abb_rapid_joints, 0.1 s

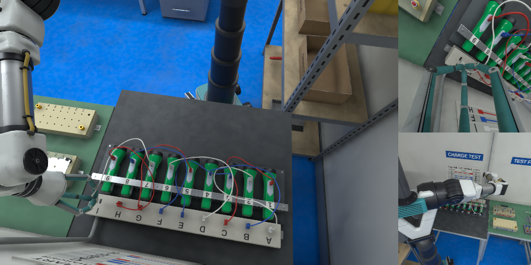R joints 29 73 -38 68 92 -74 -78, 450 -674 915, 9 21 -97, 43 87 22, 1, tips 0 -7 198, 6 3 200, -6 2 199. Torso joints 519. Base. Camera 668 -429 1594, -39 16 -91, 40 92 0
MoveAbsJ [28.7,72.9,-37.9,67.9,91.6,-74.3,-78.3], vmax, fine, tool0;
g_MoveTo 1.0;
Set_thumb [0.0,-7.4,198.5];
Set_index [6.3,3.1,200.3];
Set_middle [-5.8,2.1,199.4];
Set_torso [518.7];
Set_base [0.0,0.0,0.0];

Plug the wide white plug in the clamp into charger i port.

MoveAbsJ [30.2,70.3,-37.6,63.4,91.9,-75.9,-78.6], vmax, fine, tool0;
g_MoveTo 0.0;
Set_thumb [0.0,-1.3,196.5];
Set_index [-4.9,-2.8,195.8];
Set_middle [3.2,-1.8,196.0];
Set_base [0.0,0.1,0.0];
